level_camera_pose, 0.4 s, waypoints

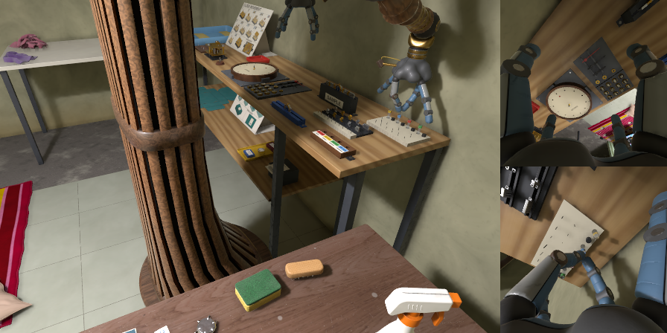R 560 469 1116, 0 100 0, 96 0 26, 0, tips 0 -9 179, 141 0 162, 0 9 179, -137 0 165. L 220 302 1588, 0 100 0, 50 0 -87, 195, tips 0 110 179, 110 0 179, 0 -110 179, -110 0 179. Base. Camera 1447, 0 55 84, 100 0 0
R640617529500600500596500526000t500500500i500500500m500500500r500500500 L555575647500600500550500413195t500500500i500500500m500500500r500500500 B500500500

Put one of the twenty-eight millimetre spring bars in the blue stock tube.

R640620529t500501500m500499500r499500500
